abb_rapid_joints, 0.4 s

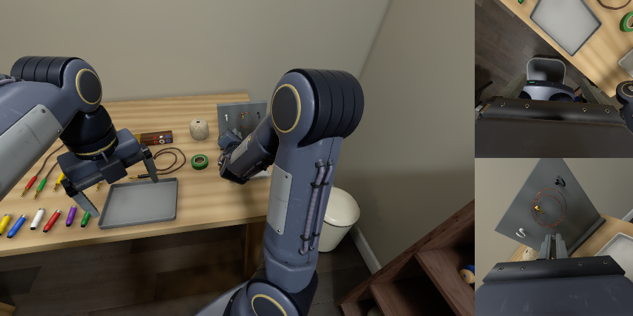R joints -11 15 -33 129 -151 52 17, 472 -459 97, 71 -66 -24, -62 -43 -65, 8. L joints -58 32 -13 70 -7 93 46, 371 -68 218, 0 0 -100, 0 -100 0, 110. Torso joints 352. Camera 32 -57 569, 52 -48 -70, -68 -73 0
T_ROB_R: MoveAbsJ [-10.6,14.8,-32.9,129.3,-150.5,52.3,17.2], vmax, fine, tool0;
T_ROB_R: g_MoveTo 8.3;
T_ROB_L: MoveAbsJ [-57.8,31.8,-12.9,70.2,-7.1,93.2,46.4], vmax, fine, tool0;
T_ROB_L: g_MoveTo 110.0;
Set_torso [352.1];

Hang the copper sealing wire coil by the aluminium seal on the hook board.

T_ROB_R: MoveAbsJ [-8.6,18.3,-32.3,131.0,-153.2,55.7,22.2], vmax, fine, tool0;
T_ROB_R: g_MoveTo 0.0;
